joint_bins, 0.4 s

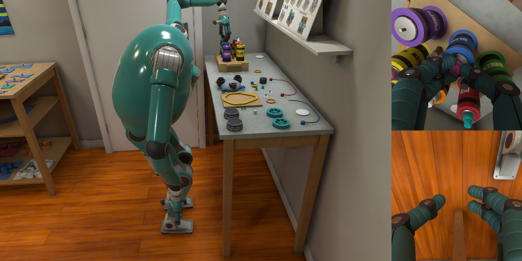R joints 8 35 -61 65 4 -28 -25, 41 -310 313, -1 -1 -100, -1 100 -1, 30, tips 0 -24 145, 12 23 147, -12 23 147. L joints 77 122 -62 91 121 -81 -68, 387 572 1000, 10 -11 -99, -48 86 -15, 1, tips 0 12 144, 12 -8 146, -12 -5 146. Torso joints 411. Base. Camera 140 -1322 1435, 1 86 -51, 100 -4 -4

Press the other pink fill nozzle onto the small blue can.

128 128 128 128 128 128 128 59 128 128 128 128 128 128 128 128 128 129 128 130 127 128 125 128 0 128 128 128 128 128 128 128 128 128 128 128 128 128
